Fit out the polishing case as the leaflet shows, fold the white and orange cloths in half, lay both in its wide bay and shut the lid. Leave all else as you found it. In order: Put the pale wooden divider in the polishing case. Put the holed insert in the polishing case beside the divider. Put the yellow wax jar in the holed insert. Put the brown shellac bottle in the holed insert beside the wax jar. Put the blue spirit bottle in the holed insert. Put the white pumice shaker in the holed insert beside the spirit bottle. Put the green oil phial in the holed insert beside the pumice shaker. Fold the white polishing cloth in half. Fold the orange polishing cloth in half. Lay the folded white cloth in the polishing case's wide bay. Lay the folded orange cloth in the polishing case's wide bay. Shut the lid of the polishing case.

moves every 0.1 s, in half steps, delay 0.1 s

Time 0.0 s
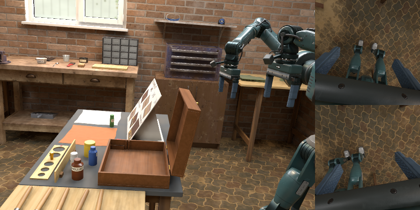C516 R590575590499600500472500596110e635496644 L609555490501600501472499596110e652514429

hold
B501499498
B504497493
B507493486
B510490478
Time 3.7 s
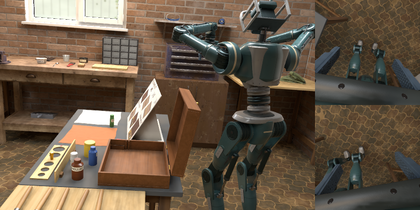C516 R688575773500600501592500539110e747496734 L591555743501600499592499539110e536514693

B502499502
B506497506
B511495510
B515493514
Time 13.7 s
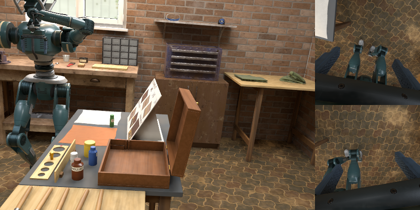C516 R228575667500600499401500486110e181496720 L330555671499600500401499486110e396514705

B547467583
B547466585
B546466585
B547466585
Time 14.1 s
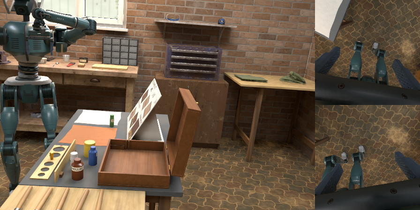C516 R246575630500600499408500461110e187496669 L343555660499600500408499461110e398514710

B547467585
B547467584
B547466584
B546467583
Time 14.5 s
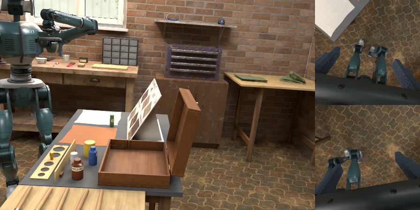C516 R273575599500600499421500439110e206496621 L359555653499600500421499438110e399514716

B545467582
B544468581
B543469578
B543469577
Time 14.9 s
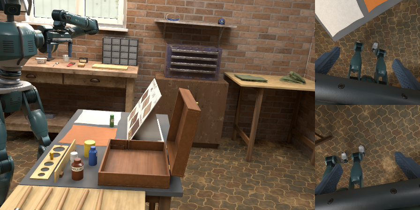C516 R305575576500600500439500421110e235496581 L375555651499600500439499421110e398514721

B541470575
B539471572
B538472569
B537473566
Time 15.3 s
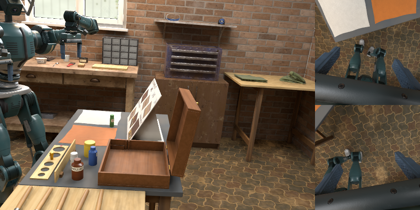C516 R342575563500600500461500408110e269496553 L391555653499600499461499408110e397514726

B535474563
B533475561
B531476558
B529478554
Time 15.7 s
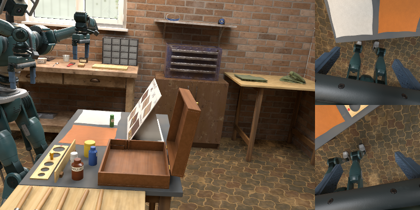C516 R371575559500600500478500402110e301496535 L403555656499600499479499402110e394514730

B527479550
B526480547
B523482543
B521484539
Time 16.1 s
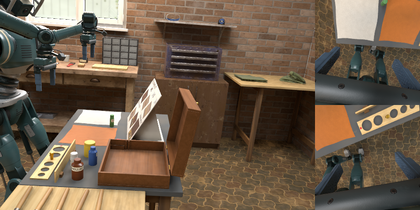C516 R391575560500600500491500400110e329496526 L410555660499600499491499400110e392514732

B518486534
B516487530
B514489526
B512491522
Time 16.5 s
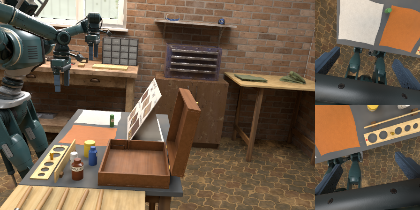C516 R406575562501600500501500400110e347496522 L415555663499600499501499400110e390514734

B509493517
B506494512
B504496508
hold
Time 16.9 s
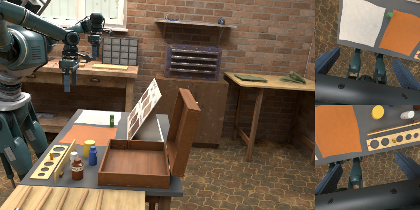C516 R413575563501600500505500400110e355496521 L417555665499600499505499400110e390514734

hold
hold
hold
hold
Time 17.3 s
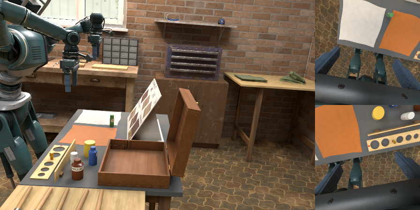C516 R413575563501600500505500400110e355496521 L417555665499600499505499400110e390514734

hold
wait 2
R500508500e500508500 L500508500e500508500
R500524500e500524500 L500524500e500524500
R500540500e500538500 L500540500e500538500
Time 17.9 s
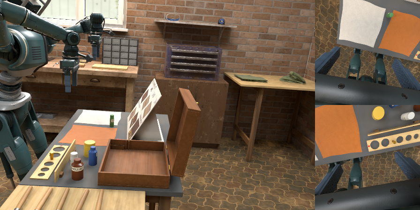C516 R413577563501600500505500400110e356498521 L417557665499600499505499400110e390516734

R500548500e503544499 L500548500e502546501
R500550500e503542499 L500550500e502546501
R500544500e502540501 L500544500e500540500
R500532500e497538501 L500532500e498536499
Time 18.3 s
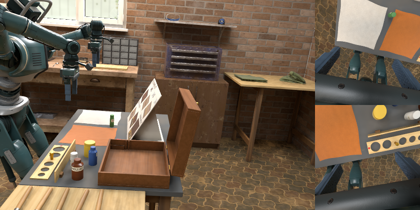C516 R413588563501600500505500400110e356508521 L417568665499600499505499400110e390526734

Re496524499 L500512500e498522499
hold
R500500500
hold
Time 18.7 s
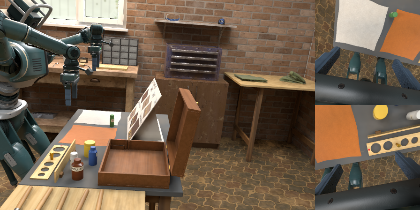C516 R413590563501600500505500400110e356511521 L417570665499600499505499400110e390529734

hold
hold
B500496503
B500489508
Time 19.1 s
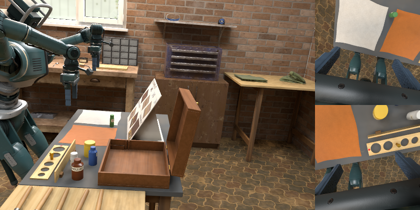C516 R413590563501600500505500400110e356511521 L417570665499600499505499400110e389529734

B500480514
B500474518
B500471520
B500472519
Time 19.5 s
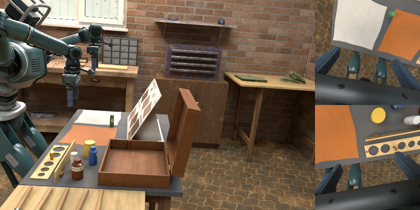C516 R416590559501600500509500400110e363511512 L416570660499600499510499400110e385529727

B501476516
B501483512
B500491507
hold
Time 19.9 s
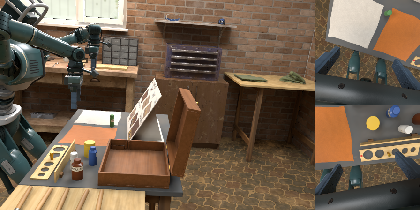C516 R421591553501600500514500401110e368511506 L416570655499600499514499401110e382529721

hold
hold
hold
hold
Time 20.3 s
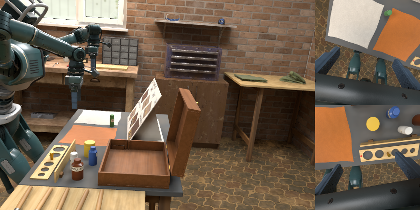C516 R421590554501600500514500401110e368511506 L416570655499600499514499401110e382529722

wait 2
R501500498
R500498493500504500500
R500498486498508499500
R502496479498512496500
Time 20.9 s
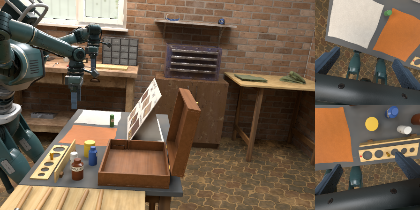C516 R421590552501600499511499401110e367511506 L416570655499600499514499401110e382529721

R502494472498518496500
R499494466499522497500e473502487
R498494460499524497500e470500487
R498494456498526496500
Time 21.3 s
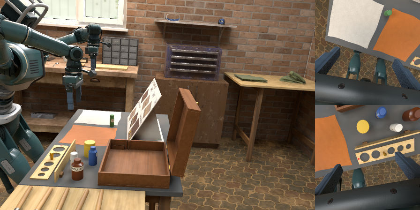C516 R421589545504600498495499400110e361512503 L416570655499600499514499401110e382529721

R496496452498530496500
R493498450501534496500
R491498448501536496500
R488502449501538496500e460520481
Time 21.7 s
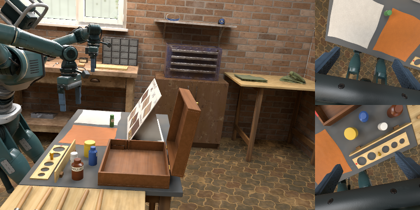C516 R419588533506600497470499405110e353515498 L416570655499600499514499401110e382529722

R486506452502540497500e461528479
R485510454504540498500e463530480
R484514456506540499500e466534480
R482520462507540500500e468540479
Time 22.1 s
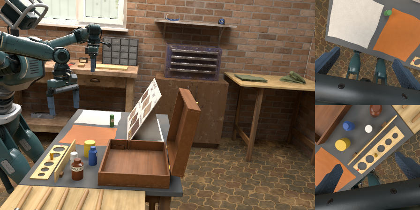C516 R416591522508600499439504421110e344522494 L416570655499600499514499401110e382529721

R484524470507538500500e473542482
R487526477506538502500e478546483
R488530482508536503500e484548485
R489532488508534503500e490548486
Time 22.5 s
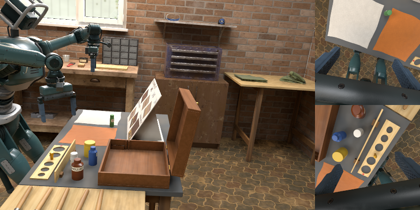C516 R413596518507600503421507439110e339532490 L416570655499600499514499401110e382529721

R492532494507532504500e494548487
R496532502507530504500e502548489
R498532506507528504500e507546493
R502530508504526505500e507540493
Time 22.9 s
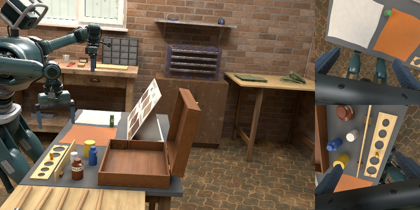C516 R412604517505600507409507460110e339542487 L416570655499600499514499401110e382529721

R504526512502524504500e515538496
R506524516502520504500e515536496
R507522514501518506500e521530497
R508518513499518504500e524524499
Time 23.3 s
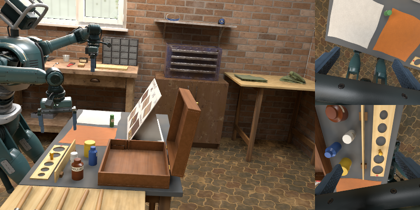C516 R413610521502600508403504477110e342550486 L416570655499600499514499401110e382529721

R509516516498516503500e521520497
R510512514496514502500e522514500
R509508511496512502500e522510500
R509508508496512502500e520510499
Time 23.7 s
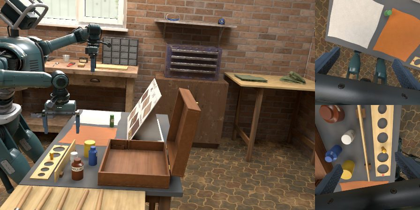C516 R416612524501600505401502488110e347553487 L416570655499600499514499401110e382529721

R509506508496510502500e519508500
R507504507497508501500e516504501
R507502504496508499500e513502502
R506502502496506499500e511502502
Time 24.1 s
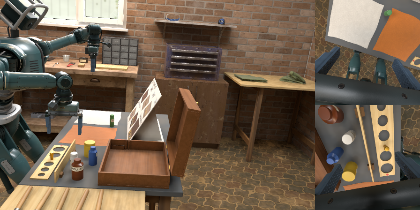C516 R417613525501600502400501494110e351554487 L416570655499600499514499401110e382529721

R505502503497504501500
hold
R502500501499502502500
hold
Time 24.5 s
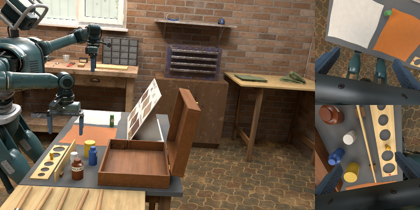C516 R418613525500600500400500496110e352555487 L416570655499600499514499401110e382529721

hold
hold
R500506500499500497493
R500512500499500497479
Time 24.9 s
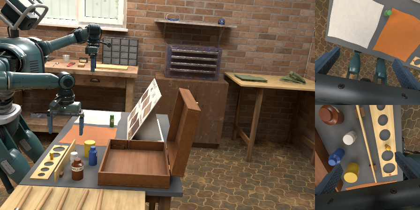C516 R418613525501600500400501497107e352555487 L416570655499600499514499401110e382529721

R498516499500500500500
R498522499499500502477
R500524500500500500500
R500526500500500500479
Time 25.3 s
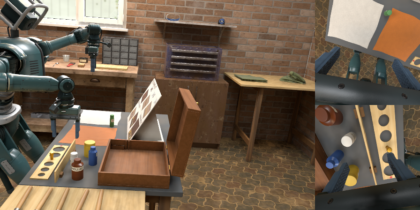C516 R418618525501600500400501497075e353555487 L416570655499600499514499401110e382529721

R501526498
R500526500500500500479
R500524500
R500526500498500499482
